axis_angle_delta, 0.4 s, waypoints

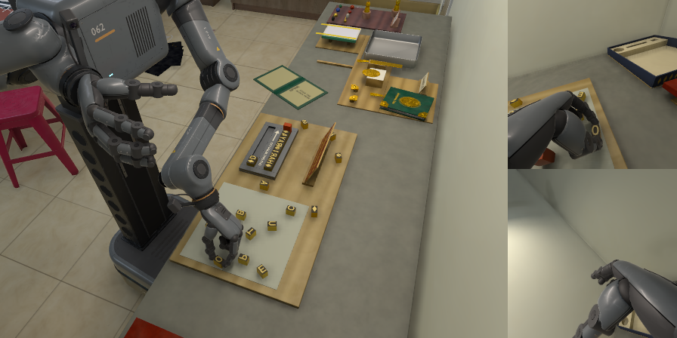R 515 -279 522, 89 43 -12, 44 -90 4, 96, tips 17 -13 122, 29 106 123, 6 107 125, -18 107 121. L 508 -217 38, -1 -41 -91, -96 -24 12, 8, tips 16 -30 124, 25 -65 125, 6 -44 71, -13 -40 63. Camera 864 -556 849, -39 56 -73, 85 53 -5

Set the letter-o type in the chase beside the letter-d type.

right position: 0.0 0.0 0.0
left position: -0.8 3.9 3.5; rotation: 0.24 -0.43 0.87 1.0; gripper: 0.0; thumb: 0.1 -0.6 -0.1; index: -0.1 0.6 -0.1; middle: 0.0 0.0 -0.3; ring: 0.0 -0.1 -0.2
